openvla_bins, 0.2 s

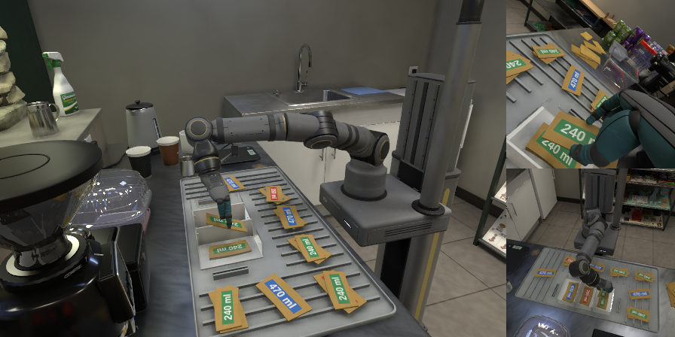R -62 119 746, 16 89 43, 26 38 -89, 21, tips 13 16 104, 13 63 106, 5 37 56. Base. Camera 509, -3 -92 -40

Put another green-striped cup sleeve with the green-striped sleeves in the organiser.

132 140 135 127 126 129 20 128 128 128 128 128 128 128 128 128 128 128 128
